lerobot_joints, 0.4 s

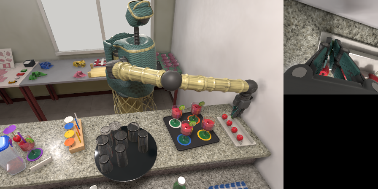R joints 104 -8 70 60 -67 -79 2, 810 294 1159, 0 -1 -100, 88 -48 0, 6. Torso joints 808. Base. Camera 1094 -667 1954, -66 44 -61, 57 82 -2
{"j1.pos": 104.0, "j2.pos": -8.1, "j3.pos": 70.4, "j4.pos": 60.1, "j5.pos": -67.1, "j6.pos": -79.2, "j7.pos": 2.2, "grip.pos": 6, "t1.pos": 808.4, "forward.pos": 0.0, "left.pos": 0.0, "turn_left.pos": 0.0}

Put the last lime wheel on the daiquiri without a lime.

{"j1.pos": 105.0, "j2.pos": -7.7, "j3.pos": 71.9, "j4.pos": 60.0, "j5.pos": -67.0, "j6.pos": -81.0, "j7.pos": 2.1, "grip.pos": 0, "t1.pos": 809.1, "forward.pos": 0.3, "left.pos": 0.0, "turn_left.pos": 0.0}
